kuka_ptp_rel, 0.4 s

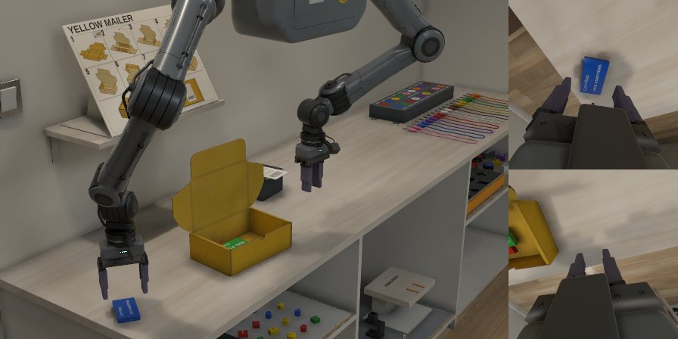R joints -26 44 -47 116 -16 -65 74, 100 -190 137, 0 1 -100, 1 -100 -1, 35. L joints -38 48 -11 88 -32 -30 31, 121 454 62, 0 0 -100, -49 -87 0, 80. Torso joints 668. Base. Camera -1222 1432 969, 65 -68 -35, -73 -69 -1

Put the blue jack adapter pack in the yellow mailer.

R: PTP_REL {A1 0.07, A2 -0.08, A3 -0.13, A4 -0.06, A5 0.11, A6 -0.01, A7 -0.06}
L: PTP_REL {A1 5.98, A2 -3.91, A3 -4.06, A4 -9.69, A5 2.88, A6 2.57, A7 -5.58}
L: GRIP(70.0)
